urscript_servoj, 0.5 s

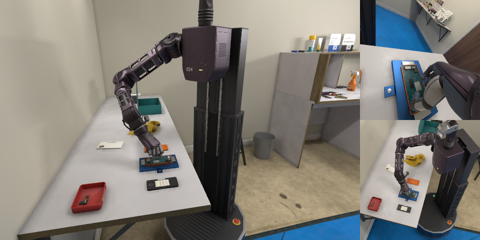R joints 46 45 -89 101 82 -46 -44, 323 -75 804, -13 -8 -99, -7 100 -7, 18, tips 14 18 91, 14 61 92, 6 37 62, -9 33 56, -18 33 50. Torso joints 755. Base. Camera 858 509 1257, -73 -59 -34, -63 78 -1
servoj([0.7975, 0.7809, -1.5550, 1.7714, 1.4235, -0.7942, -0.7681])
rq_move(198)
set_thumb([0.014, 0.018, 0.091])
set_index([0.014, 0.061, 0.092])
set_middle([0.006, 0.037, 0.062])
set_ring([-0.009, 0.033, 0.056])
set_little([-0.018, 0.033, 0.050])
set_torso([0.755])
set_base([0.000, 0.000, 0.0000])

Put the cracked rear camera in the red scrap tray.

servoj([0.6955, 0.8889, -1.4715, 1.8373, 1.2345, -0.6166, -0.3788])
set_little([-0.018, 0.033, 0.049])
set_base([0.000, 0.000, -0.0001])
